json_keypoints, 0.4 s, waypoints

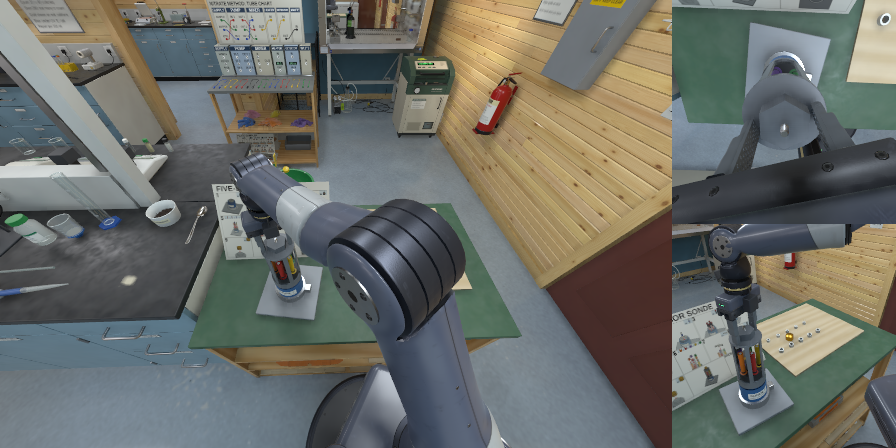R 221 526 288, 0 0 -100, 81 -59 0, 60. Base. Head 33 49. Camera 6 198 774, 56 36 -75, 54 -84 0
{"arm": {"points": [221.0, 526.3, 408.5, 188.8, 549.9, 288.4, 253.7, 502.7, 288.5]}, "base": [0.0, 0.0, 0.000], "head": [0.572, 0.847]}

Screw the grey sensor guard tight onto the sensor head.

{"arm": {"points": [221.4, 526.5, 408.1, 182.4, 517.1, 288.1, 260.4, 536.0, 288.1]}, "head": [0.570, 0.847]}
